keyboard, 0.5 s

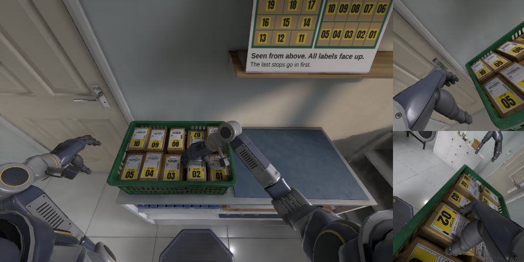R 1 592 299, -1 100 -5, -100 -1 -1, 92, tips 15 -7 124, 21 100 126, 4 100 125, -12 100 122, -27 102 104. L -382 472 272, 1 97 25, 1 25 -97, 90, tips 15 6 125, 21 -99 125, 4 -99 125, -13 -99 121, -28 -100 105. Base. Head 0 50. Camera 749, 0 77 64, 100 0 0

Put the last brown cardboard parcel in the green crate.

R> d48 r54 s3 i2 e11 j1 x1 index 1 -2 0 little 0 -1 1
